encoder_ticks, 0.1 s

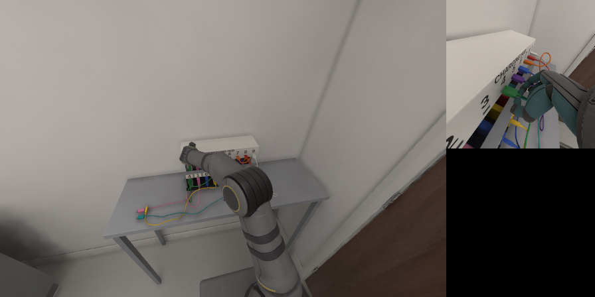R joints -15 32 10 83 -56 69 148, 587 67 1028, 50 -1 -87, -3 -100 -1, 1, tips 15 29 91, 17 46 91, 6 38 52. Torso joints 555. Base. Camera 22 141 1542, 79 -17 -59, -21 -98 0
1881,2409,2165,2991,1416,2836,3732,1,15,29,91,17,46,91,6,38,52,555,0,0,2048

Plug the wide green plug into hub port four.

1883,2429,2162,2960,1415,2840,3718,0,16,41,84,18,34,84,6,38,52,555,0,0,2048
